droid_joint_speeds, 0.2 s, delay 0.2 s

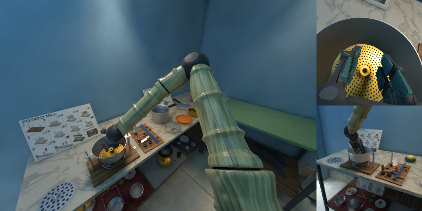R joints 129 26 41 124 56 41 99, 722 -34 134, 59 17 -79, 27 -96 -1, 44. Torso joints 574. Camera 130 -48 673, 77 -46 -45, -51 -86 0

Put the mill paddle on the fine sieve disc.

[0.30, 0.29, -0.11, -0.04, 0.03, 0.07, -0.09, 0.61, -0.001]
